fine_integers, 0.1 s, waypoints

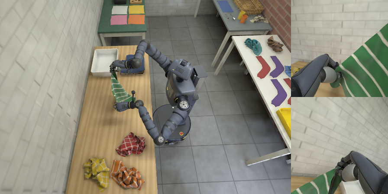R 595 -89 485, 58 -5 -82, 71 -47 53, 0, tips 17 46 122, 21 56 126, 4 51 125, -13 48 121, -28 49 109. L 615 78 270, 49 -57 -66, -87 -34 -36, 0, tips 14 -44 125, 24 -50 126, 4 -51 126, -13 -47 122, -28 -49 109. Base. Camera 481 768 1423, -9 -52 -85, -98 18 -1
59479,-8947,48526,23259,13660,6982,0,1717,4599,12202,2131,5630,12636,391,5131,12502,-1289,4768,12143,-2808,4894,10933,61494,7812,27027,21266,-17104,12185,0,1384,-4388,12458,2360,-5028,12568,354,-5106,12592,-1275,-4711,12177,-2796,-4912,10929,0,0,0

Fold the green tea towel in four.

58743,-9960,49136,22805,14319,6874,0,1790,6651,11136,1958,3903,11864,457,4435,12129,-1289,4855,12145,-2791,4987,10934,60803,8199,28806,21146,-18004,12266,0,1854,-7277,10978,1883,-3395,11802,468,-4126,12121,-1274,-4767,12175,-2776,-4982,10927,7,0,-3
